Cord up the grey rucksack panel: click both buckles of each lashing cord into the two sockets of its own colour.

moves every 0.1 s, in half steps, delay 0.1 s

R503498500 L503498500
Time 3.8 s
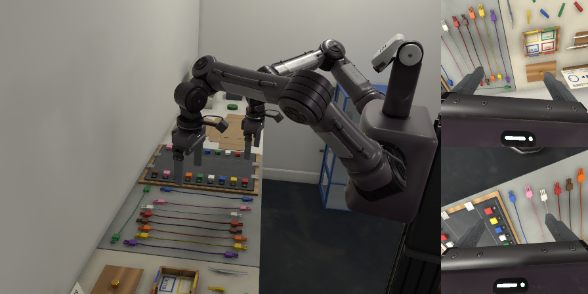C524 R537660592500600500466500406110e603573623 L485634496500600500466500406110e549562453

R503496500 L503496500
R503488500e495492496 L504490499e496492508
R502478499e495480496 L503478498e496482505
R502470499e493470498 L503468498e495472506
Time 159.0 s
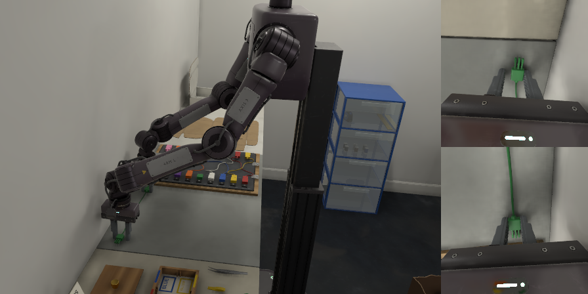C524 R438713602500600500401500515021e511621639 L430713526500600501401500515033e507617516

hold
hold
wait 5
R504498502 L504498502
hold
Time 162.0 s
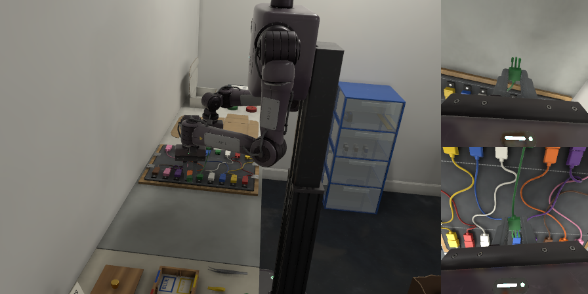C524 R497690659499600500400499493021e579621644 L482690591500600499400500492020e543630535

Re500498500
hold
R502498499
hold
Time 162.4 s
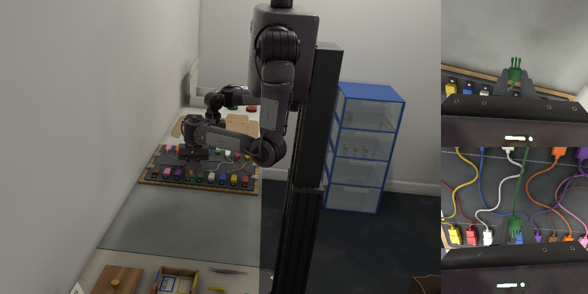C524 R498690661500600500400500492021e580621643 L483690593500600500400500491020e543630535

hold
L500500497
R499500496 L499500496
hold
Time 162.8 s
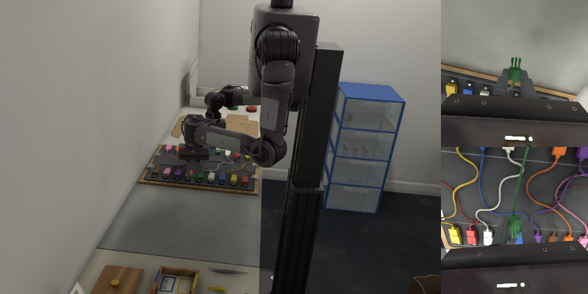C524 R499690661500600500400500492021e580621643 L483690593500600500400500491020e543630535

R502498499
hold
hold
B500499498
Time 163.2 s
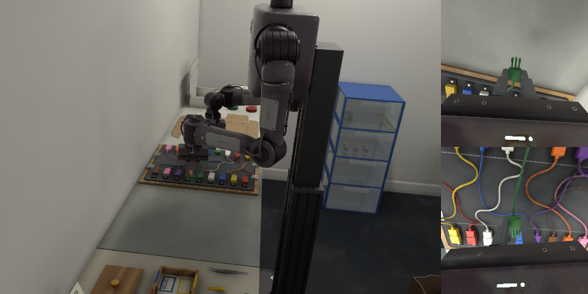C524 R498690661500600500400500492021e580621643 L483690593500600500400500491020e543630535

B501491487
B502479470
B502469455
B502465449
